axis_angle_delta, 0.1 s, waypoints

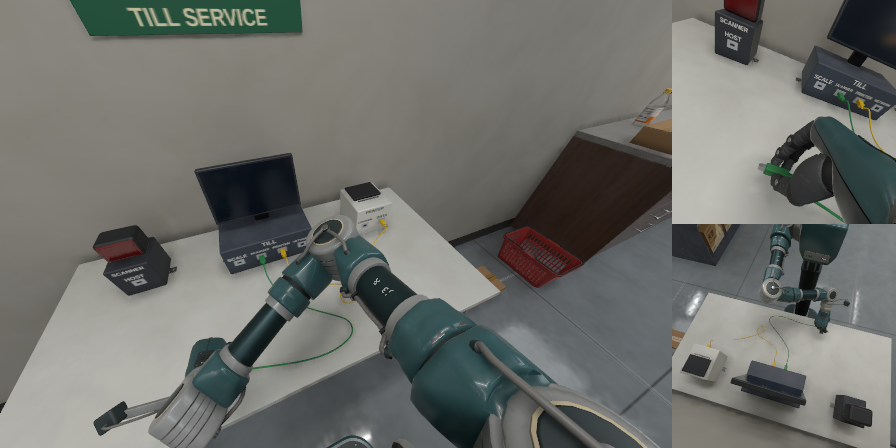R 379 180 68, 11 26 -96, 98 -17 6, 5, tips 15 35 124, 24 54 126, 7 56 125, -10 41 58, -21 41 53. Base. Camera 130 -33 648, 68 -28 -67, -38 -92 0

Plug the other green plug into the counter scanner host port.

position: 0.0 0.0 0.0; rotation: -0.69 -0.22 -0.69 0.2; gripper: 0.0; thumb: 0.2 1.3 -0.4; index: -0.2 -0.7 -0.3; middle: -0.1 -0.5 -0.2; ring: -0.1 0.1 -0.2; little: 0.0 0.1 -0.2
base: 0.3 0.1 0.0
